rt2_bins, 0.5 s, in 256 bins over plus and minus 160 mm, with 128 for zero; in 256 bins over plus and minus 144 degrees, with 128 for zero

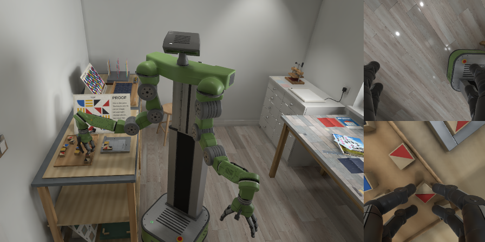R 323 -517 62, 0 0 -100, -4 100 0, 22, tips 18 -19 147, 18 19 147, -18 19 146, -18 -19 146. L 347 532 141, 0 0 -100, 0 -100 0, 126, tips 18 74 147, 18 -74 147, -18 -74 147, -18 74 147. Base. Camera 1140 672 1094, -74 -44 -50, -53 84 5

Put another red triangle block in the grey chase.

0 128 129 108 128 128 128 234 128 133 128 128 123 128 128 125 128 128 131 128 128 128 128 128 128 128 0 128 128 128 128 128 128 128 128 128 128 128 128 128 128 128
